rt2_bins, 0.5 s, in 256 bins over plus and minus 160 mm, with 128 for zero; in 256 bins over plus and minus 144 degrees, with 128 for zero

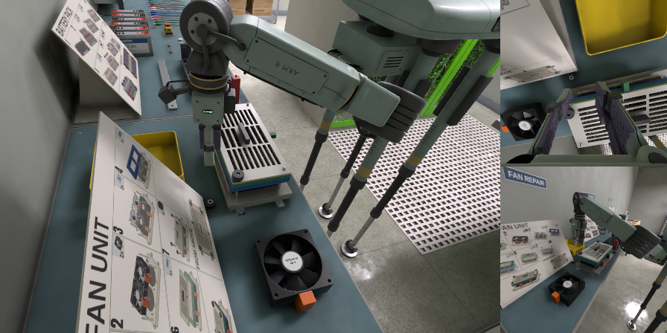R 683 210 143, 0 0 -100, -25 -97 0, 41. Base. Camera 768 625 513, -29 -65 -70, -94 31 9

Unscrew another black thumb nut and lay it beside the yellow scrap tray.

0 112 142 131 128 128 77 167 128 128 128
